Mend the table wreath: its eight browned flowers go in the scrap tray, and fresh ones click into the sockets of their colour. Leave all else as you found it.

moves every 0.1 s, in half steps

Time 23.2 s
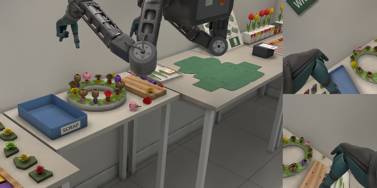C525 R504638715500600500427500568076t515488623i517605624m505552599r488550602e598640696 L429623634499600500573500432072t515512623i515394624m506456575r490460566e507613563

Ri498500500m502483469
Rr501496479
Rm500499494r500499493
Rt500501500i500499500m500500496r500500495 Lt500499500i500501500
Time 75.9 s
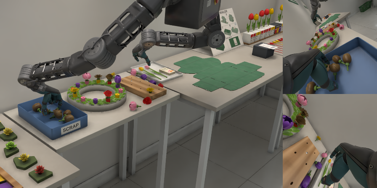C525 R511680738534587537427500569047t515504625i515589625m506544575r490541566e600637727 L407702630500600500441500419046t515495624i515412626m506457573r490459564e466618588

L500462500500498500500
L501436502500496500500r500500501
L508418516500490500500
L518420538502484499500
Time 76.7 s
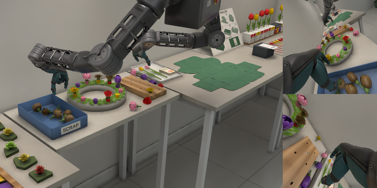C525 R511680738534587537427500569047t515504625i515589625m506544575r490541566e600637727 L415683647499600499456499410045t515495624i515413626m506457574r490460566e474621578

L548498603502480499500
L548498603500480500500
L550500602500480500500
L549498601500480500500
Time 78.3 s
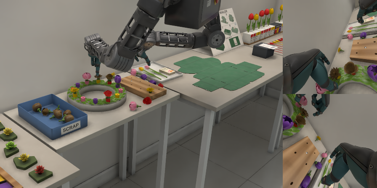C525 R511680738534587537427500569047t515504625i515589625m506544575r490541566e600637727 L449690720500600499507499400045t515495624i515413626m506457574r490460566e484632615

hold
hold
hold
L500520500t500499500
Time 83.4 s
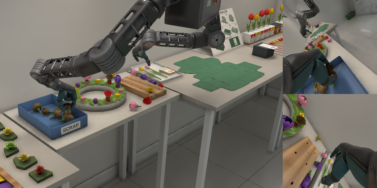C525 R511680737534587536427500569047t515504625i515589625m506544575r490541566e600637727 L427693615500600500425500434019t515477624i515431625m506456568r490459561e476611559

L492584461500526500500
L497580486498522501500
L500552500498514501500
hold
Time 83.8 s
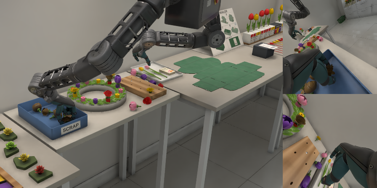C525 R511680738534587537427500569047t515504625i515589625m506544575r490541566e600637727 L426707612500600501417501444019t515477624i515431625m506456568r490459561e473616569

L499502498
hold
hold
Lt499499500i500502500
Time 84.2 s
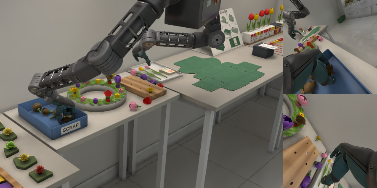C525 R511680738534587537427500569047t515504625i515589625m506544575r490541566e600637727 L426707612500600500417500444019t515478624i515431625m506456568r490459561e473616569

Lt500501500i500501500
L500498500t500502500i500498500
Lt500504500i500496500
Lt500510500i500488500m500500502r500500501
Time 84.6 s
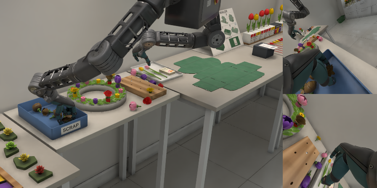C525 R511680738534587537427500569047t515504625i515589625m506544575r490541566e600637727 L426706612500600500417500444024t515481624i515428625m506456569r490459561e473616569

Lt500512500i500486500r500501503
Lt500509500m500500504r500501504
Lt500504500m500500504
Lr500500502
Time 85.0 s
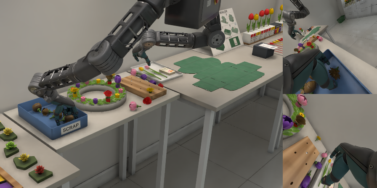C525 R511680738534587537427500569047t515504625i515589625m506544575r490541566e600637727 L426706612500600500417500444041t515491624i515415625m506456573r490460565e473616569

hold
L500498500r500500501
L500494500
L500476500
L499448498500496500500
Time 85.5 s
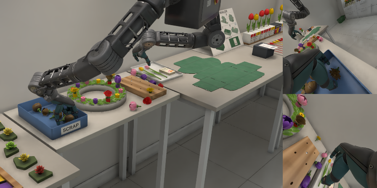C525 R511680738534587537427500569047t515504625i515589625m506544575r490541566e600637727 L426705612500600500417500444041t515491624i515415625m506456574r490460566e474615568

L500422504500488500500
L505406515500478500500
L516414541500472500500
L526440572502468499500
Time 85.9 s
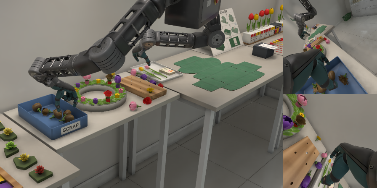C525 R511680738534587536427500569047t515504625i515589625m506544575r490541566e600637727 L427688615499600499425499434041t515491624i515415625m506456574r490460566e476609557

L537470598502468499500e510504493
L541486607501468497500
L541492607499468498500
L539496608500468500500
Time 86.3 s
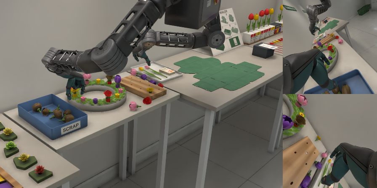C525 R511680738534587537427500569047t515504625i515589625m506544575r490541566e600637727 L435683635500600499442500419041t515491624i515415625m506456574r490460566e478612558

L540498609500468500500
L542498609502468499500
L539498608502468499500
L541500607500468500500
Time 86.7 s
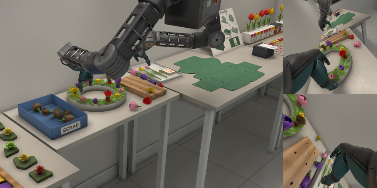C525 R511680738534587537427500569047t515504625i515589625m506544575r490541566e600637727 L443683657500600500461500408041t515491624i515415625m506456574r490460566e480618565

L539500608501468502500
L541498607501468502500
L541498607500468500500
L541498607500468500500
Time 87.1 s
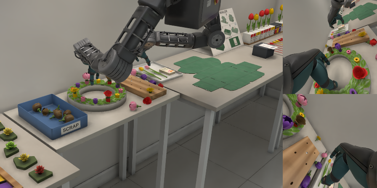C525 R511680738534587537427500569047t515504625i515589625m506544575r490541566e600637727 L451683679500600500483500402041t515491624i515415625m506456574r490460566e482626576

L539500608500468500500
L539500608500468500500
L541500607500468500500
L541500607501468502500
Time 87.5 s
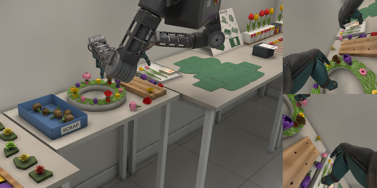C525 R511680738534587537427500569047t515504625i515589625m506544575r490541566e600637727 L459683701500600499505499400041t515491624i515415625m506456574r490460566e488634592

L538508595501470502500
L532518578501474502500e529514568
L520520550500482500500e509504542
L507512523500490500500e500498518
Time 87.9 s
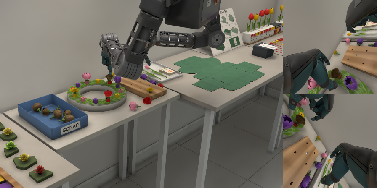C525 R511680738534587537427500569047t515504625i515589625m506544575r490541566e600637727 L465686717500600500523500403041t515491624i515415625m506456574r490460566e493637606

hold
hold
hold
L499522498t500496500i500504500
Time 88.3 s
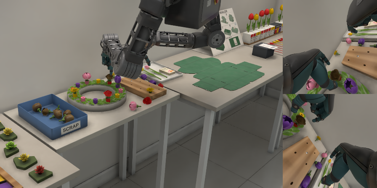C525 R511680738534587537427500569047t515504625i515589625m506544575r490541566e600637727 L465686718500600500525500403041t515491624i515415625m506456574r490460566e493637607

L499544498m500500499r500500499
L501552497t500497500i500503500m500500501r500500501
L502538499t500497500i500504500m500501500r500500499
L500520500t500501500i500501500m500500501r500500501
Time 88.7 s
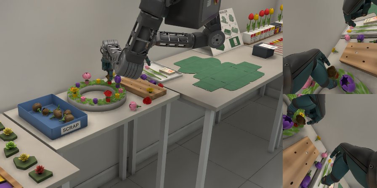C525 R511680738534587537427500569047t515504625i515589625m506544575r490541566e600637727 L465695717500600500524500403035t515488624i515419625m506456574r490460566e494637608

L500508500t500501500i500499500
Lt500501500i500498500
hold
hold
Lt500488500i500512500
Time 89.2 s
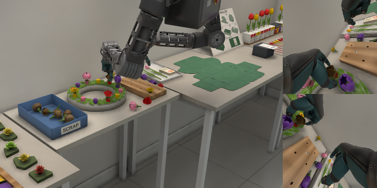C525 R511680738534587537427500569047t515504625i515589625m506544575r490541566e600637727 L465696717500600500524500403036t515488624i515419625m506456574r490460566e494637608

hold
Lt500488500i500511500
Lt500497499i500504499m500500499r500500499
Lt501494498i501507498m500500497r500500497
Lt501496499i501506499
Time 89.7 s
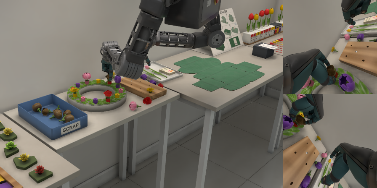C525 R511680738534587537427500569047t515504625i515589625m506544575r490541566e600637727 L465696717500600500524500403019t515477624i515430625m506456573r490460565e494637608

L500496500t500495499m500500497r500500497
L500492500i500506499m500500497r500500497
L500490500t500494499m500500497r500500497
L500486500i501508498m500500497r500500497
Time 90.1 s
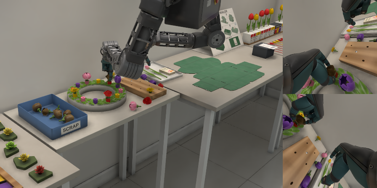C525 R511680738534587537427500569047t515504625i515589625m506544575r490541566e600637727 L465695717500600500524500403018t515477624i515431625m506456569r490460561e494637608

L500480500t501494499m500500497r500499497
L500476500t501493499i501507499m500500497
L500468500m500500497
L500460500r500499499
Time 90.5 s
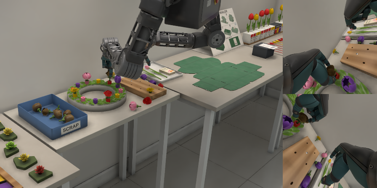C525 R511680738534587537427500569047t515504625i515589625m506544575r490541566e600637727 L465690717500600500524500403018t515477624i515431625m506456566r490459558e494637607

L500466500
L500482500
hold
hold
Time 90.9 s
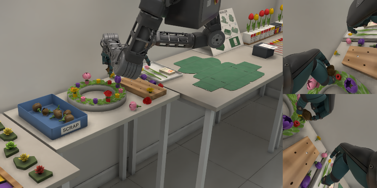C525 R511680738534587537427500569047t515504625i515589625m506544575r490541566e600637727 L465685717500600500524500403018t515476624i515431625m506456565r490458558e493637607

L487484482500502500500
L470470461500506500500
L449472432500508500500
L440488414500508500500
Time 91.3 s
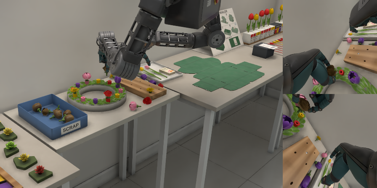C525 R511680738534587536427500569047t515504625i515589625m506544575r490541566e600637727 L460681710500600500521500402018t515476624i515431625m506456565r490458558e489635600

L436498405500508500500
L436500405500508500500
L434498406500508500500
L434500406500508500500t501494499
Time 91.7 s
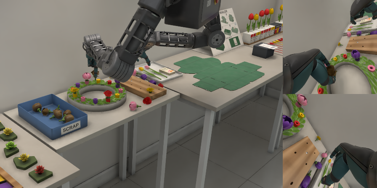C525 R511680738534587536427500569047t515504625i515589625m506544575r490541566e600637727 L447681691500600500516500401018t515476624i515431625m506456565r490458558e484630584

L433500404500508500500
L433500404499508498500
L433502404499508498500
L434502406500508500500
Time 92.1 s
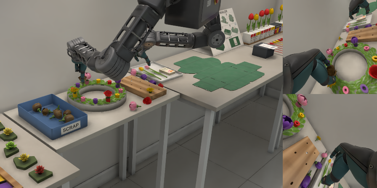C525 R511680738534587536427500569047t515504625i515589625m506544575r490541566e600637727 L434681672500600500510500400018t515477624i515431625m506456565r490458558e479622571

L434502406500510500500
L434502406500510500500
L433502404500508500500
L436504405500508500500
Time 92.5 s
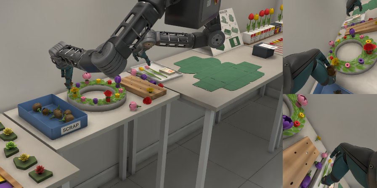C525 R511680738534587536427500569047t515504625i515589625m506544575r490541566e600637727 L421681653500600500503500400018t515477624i515431625m506456565r490458558e477615563

L436506405500508500500
L434506406498508501500
L435514407498508501500
L439526412498510501500t500495499m500500501
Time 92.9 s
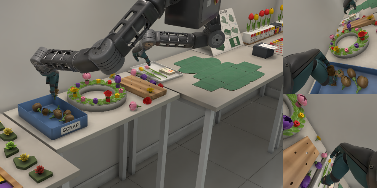C525 R511680738534587536427500569047t515504625i515589625m506544575r490541566e600637727 L407682633500600500498500400018t515477624i515431625m506456565r490458558e475611561

L453558432500510500500
L469584455500508500500
L489596481500508500500
L497584495498506501500
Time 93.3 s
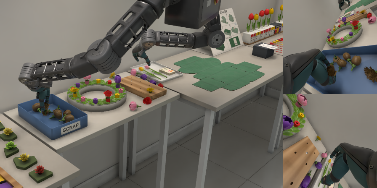C525 R511680738534587537427500569047t515504625i515589625m506544575r490541566e600637727 L400697623500600501492501400018t515477624i515432625m506456565r490458558e472615570

L500550500498504501500
L498520501
L499502498
hold
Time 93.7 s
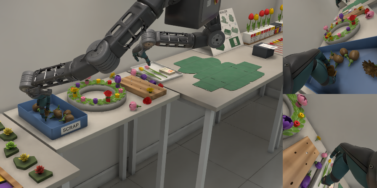C525 R511680738534587537427500569047t515504625i515589625m506544575r490541566e600637727 L400703623500600500490500401018t515477624i515432625m506456565r490458558e471617575

hold
R502516508489500510500t500504500i500495500 Lt499497500i500503500
R507530519477500520500 L500498500t500499500i500501500
R514532533471502527500t500504500i500495500e558470536 L501496502t500502500i500498500
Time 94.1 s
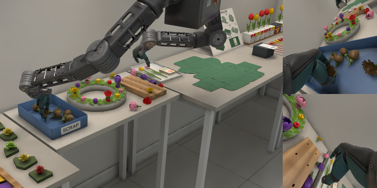C525 R511683739529591530427500569043t515507625i515585625m506544575r490541566e604636728 L400703623500600500490500401019t515478624i515431626m506456565r490458558e471617575

R515522544471502527500t500504500i500496500 L501488502t500504500i500496500
R513520549471502527500 L500462500t500511500i500488500m500500502r500501502
R513522549472500529500t500503500 L503436496t500518500i500481500m500501505r500501505
R513526545472500529500i500497500 L526426481500502500500t500514500m500500506r500501506
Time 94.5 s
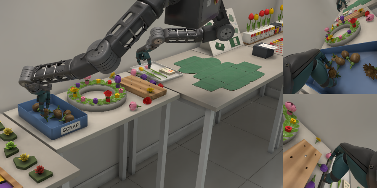C525 R513688747510599511428500569037t515510625i516581625m506544575r490541566e616628737 L400696623500600500490500401036t515488624i515419626m506456568r490459560e472615570

R515528544471500527500t501514499i501485499m500500498r500500498 L551428468i500492499m500500506r500501505
R515528544471502527500t500504500i500495500m500500499r500499500 L572430456r500501503
R516528546473502527500t499499500i499504500r500500501 L574430455502502499500r500500502e542436399
R512526548474502528500t499494500m500500501 L564436462502504499500m500500501
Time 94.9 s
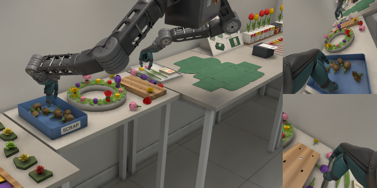C525 R515693755492599491428500570028t515516624i516575625m506544573r490540566e624620744 L413682615499600500489500401048t515496624i515411625m506456573r490460565e480606550

R511528546472500529500 L547444473
R510536535472500529500 L527466487
R508540521475502526500 L511488495
R504530507484502517500
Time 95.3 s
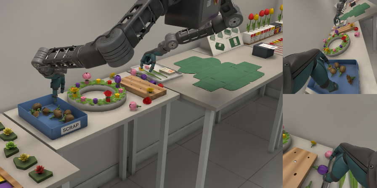C525 R516700762473592473429500570034t515513624i515581625m506544574r490541566e627614750 L420674612499600500487500401048t515496624i515411625m506456574r490460566e484597542

R499512503
hold
R500498500500500500500
hold
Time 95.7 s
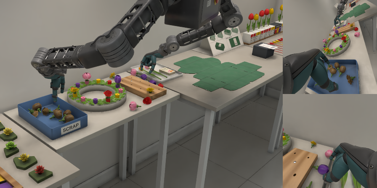C525 R516702762470591470429500570034t515513624i515581625m506544574r490541566e626614751 L419674612500600500487500401048t515496624i515411625m506456574r490460566e484597542

hold
hold
R491522491498496501500t500505500i500496500
R482544482497494504500t501517498i501485498m500500498r500500498
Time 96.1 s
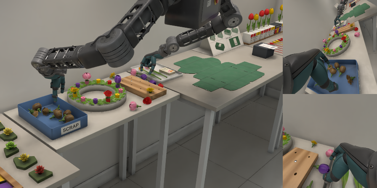C525 R515704761470590469428500569031t515515624i515578625m506544574r490541566e626615751 L420674612500600500487500401048t515496624i515411625m506456574r490460566e484597542

R480548481497496504500t501508500i501494500m500500499r500500499
R486536485t500498500i500502500m500500501r500499500
R494520492r500500501
Rm500500501
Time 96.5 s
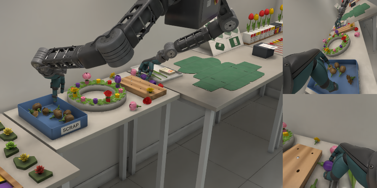C525 R512711758469590468427500568027t515518624i515577625m506544574r490540566e621620749 L419674612500600500487500401048t515496624i515411625m506456574r490460566e484597542

hold
hold
hold
hold
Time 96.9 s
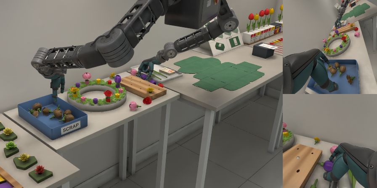C525 R512710758469590468427500569029t515517624i515577625m506544574r490541566e621620749 L419674612500600500487500401048t515496624i515411625m506456574r490460566e484597542

hold
Rt500512500i500489500
hold
Rt500511500i500489500
Rt500502499i500497499
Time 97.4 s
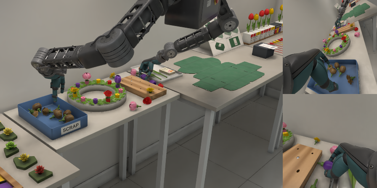C525 R512710758469590468427500569017t515525625i515570626m506544574r490541566e621620749 L419674612500600500487500401048t515496624i515411625m506456574r490460566e484597542

Rt501509497i502490497m500500497r500500497
Rt501516495i502484495
R500496500t501517496m500500497r500500497
R500490500t501517496i502484496m500500497r500500497
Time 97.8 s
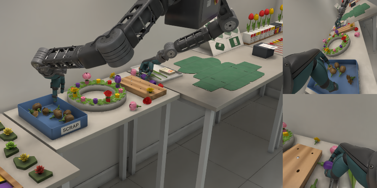C525 R513710758469590468427500569014t515527624i515568625m506544571r490541563e621620749 L419674612500600500487500401048t515496624i515411625m506456574r490460566e484597542

R501480502i502483496m500500497
R501468502m500500497r500500497
R500458500m500500497r500500497
R499452498e516474519
